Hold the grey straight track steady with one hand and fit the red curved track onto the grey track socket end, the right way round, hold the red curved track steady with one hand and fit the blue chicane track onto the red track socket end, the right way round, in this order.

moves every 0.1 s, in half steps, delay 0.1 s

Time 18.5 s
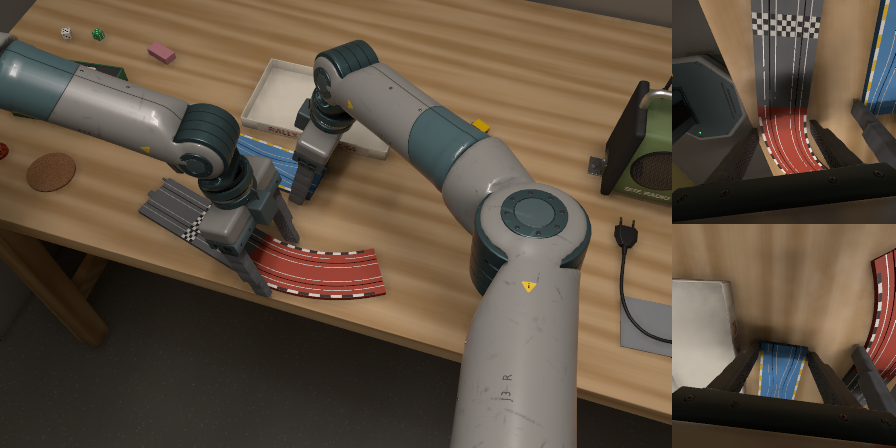C558 R488710405477597510460500408076e546630325 L478710365524597491538499593075e382615376

L500498497500500500500
R502486496
R502466496
R508450494
R517444489
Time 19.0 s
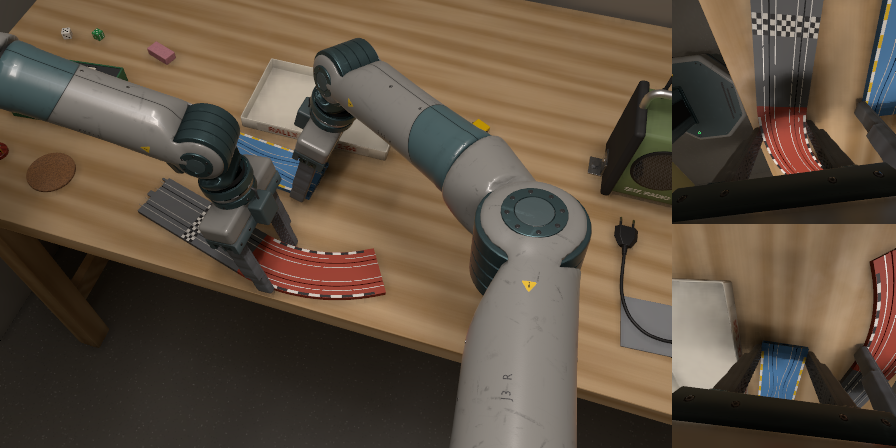C558 R488707405477597510460500408076e546627325 L478710365524597491538499593075e382615376

R519456488
R515470490
R508486494
hold
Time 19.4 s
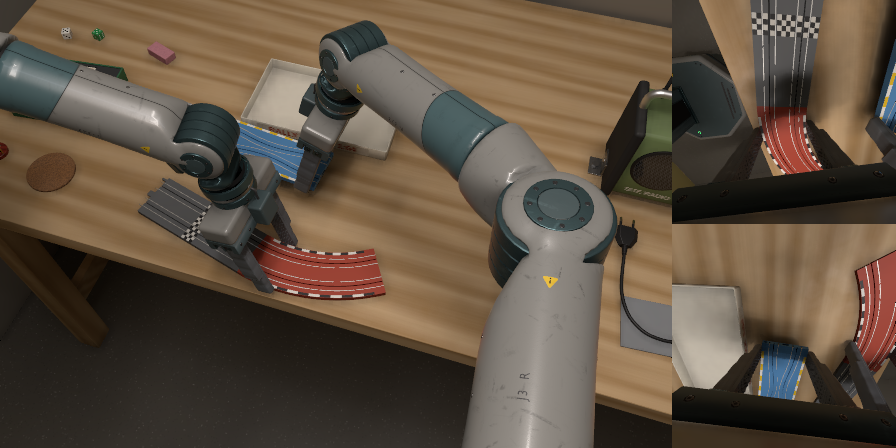C558 R490701404477597511460500408076e550624324 L478710365524597491538499593075e382615376

hold
R521496488500496500500
R547496479500490500500
R581496464501482502500
